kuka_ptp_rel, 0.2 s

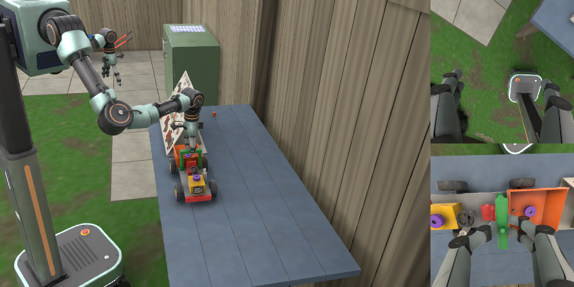R joints 0 42 93 44 -91 -59, 422 -455 949, 2 4 -100, 49 87 4, 12, tips 0 -15 145, 12 15 146, -12 14 146. L joints 20 16 88 15 -108 89, 514 335 990, 0 0 -100, 0 -100 0, 126, tips 0 75 145, 12 -74 147, -12 -74 147. Torso joints 883. Base. Camera -435 -1496 1778, 59 62 -51, 74 -67 4

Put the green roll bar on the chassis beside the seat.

R: PTP_REL {A1 -0.09, A2 0.15, A3 0.11, A4 0.15, A5 0.01, A6 0.08}
R: GRIP(0.0)
R: SET_thumb({thumb_x 0.0, thumb_y -9.3, thumb_z 4.9})
R: SET_index({index_x 0.0, index_y 7.7, index_z 3.0})
R: SET_middle({middle_x 0.0, middle_y 7.9, middle_z 3.3})
